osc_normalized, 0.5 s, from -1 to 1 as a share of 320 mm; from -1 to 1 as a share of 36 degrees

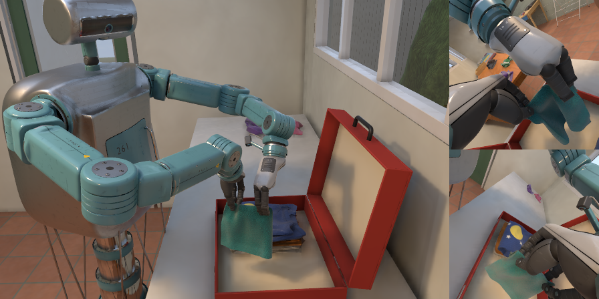R 419 -2 233, 0 -1 -100, 0 100 -1, 4, tips 14 38 123, 19 58 125, 4 58 124. L 504 -4 234, 0 0 -100, 0 100 0, 3, tips 18 -39 123, 19 -58 125, 4 -55 124. Base. Camera 695 -821 749, -31 87 -38, 95 32 -5

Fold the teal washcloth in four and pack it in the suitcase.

[0.000, 0.000, 0.000, 0.000, 0.000, 0.000, 1.00, 0.000, 0.000, 0.000, 0.000, 0.000, 0.000, 0.000, 0.000, 0.000, 0.000, -0.001, 0.001, 0.000, 0.000, 0.000, 1.00, 0.000, 0.000, 0.000, 0.000, 0.000, 0.000, 0.000, 0.000, 0.000, 0.000, 0.000, 0.000]
